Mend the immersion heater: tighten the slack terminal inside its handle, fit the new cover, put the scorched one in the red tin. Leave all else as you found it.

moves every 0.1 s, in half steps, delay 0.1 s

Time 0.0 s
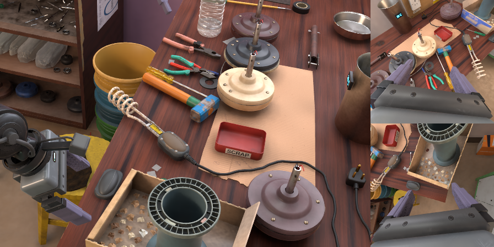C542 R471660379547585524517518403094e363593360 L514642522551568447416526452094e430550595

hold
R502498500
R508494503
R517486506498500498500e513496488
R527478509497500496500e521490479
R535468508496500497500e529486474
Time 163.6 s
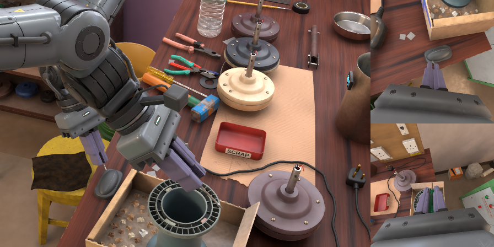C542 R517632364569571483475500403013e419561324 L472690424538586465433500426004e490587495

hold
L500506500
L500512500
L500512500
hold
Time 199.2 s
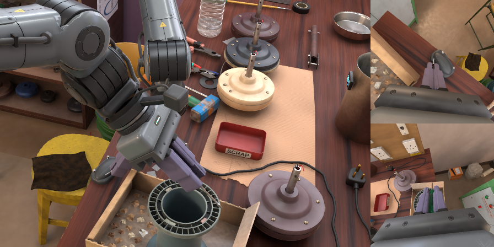C542 R517632364569571483475500403013e419561324 L481690418455589487474500596004e487590488

L500500498503500490500
L498500498507500477500
L496500499510500466500
L494500497511500462500
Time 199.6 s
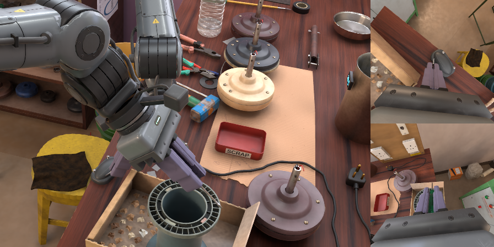C542 R517632364569571483475500403013e419561324 L480691418470595491474500596004e487586488

L496500497508500469500
L498500498505500479500
L500502500505500489500
L500504500
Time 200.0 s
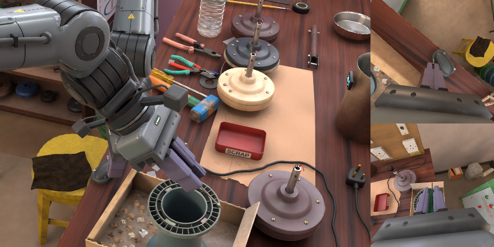C542 R517632364569571483475500403013e419561324 L479691418487599496474500597004e486583484

hold
L500502502500500498500
L500500502501500492500
L500498500504500483500
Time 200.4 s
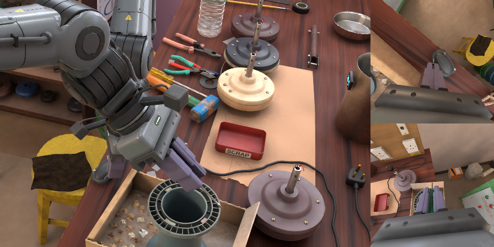C542 R517632364569571483475500403013e419561324 L480691418490599497474500596004e486583484

L500496500507500477500
L498496498509500473500
L498496498509500473500
L498496498507500473500
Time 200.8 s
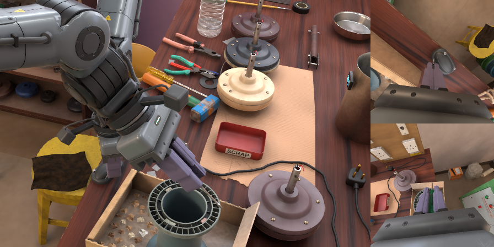C542 R517632364569571482475500403013e419561324 L479690418506600502474500596004e484581479

L498498500507500475500e482504470
L496498499507500479500e482520472
L496500499506500483500
L498500498504500487500
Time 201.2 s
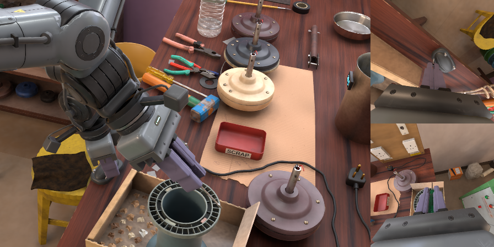C542 R517632364569571482475500403013e419561324 L479690417525596507474500596004e479582471

L498500500501500494500
hold
hold
hold
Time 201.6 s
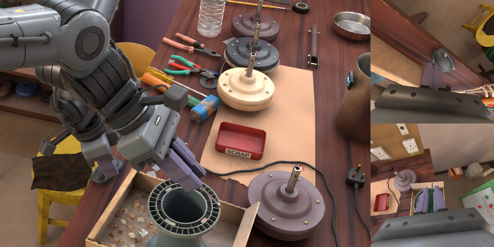C542 R517632364569571483475500403013e419561324 L478690418528596507474500596004e478582470

hold
L498500500503500492500
L498502500504500485500
L496502499
L498500498502500498500
